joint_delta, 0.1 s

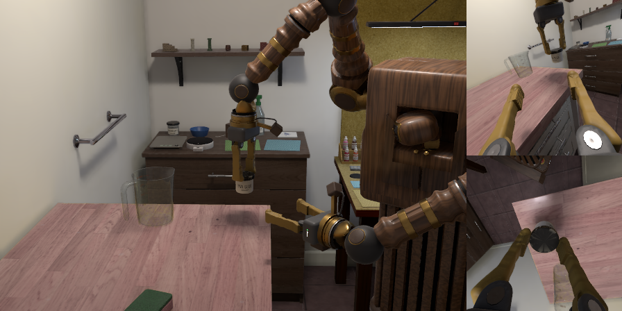R joints 145 -12 -34 123 45 -40 20, 363 -365 122, 0 -1 -100, 99 15 -1, 48. L joints 85 5 58 67 40 -50 46, 459 -172 94, -22 -98 0, -98 22 0, 79. Torso joints 401. Camera 1353 411 546, -74 -61 -29, -63 78 -1

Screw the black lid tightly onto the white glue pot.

R521504590462424508360491 L500500500501500501500500
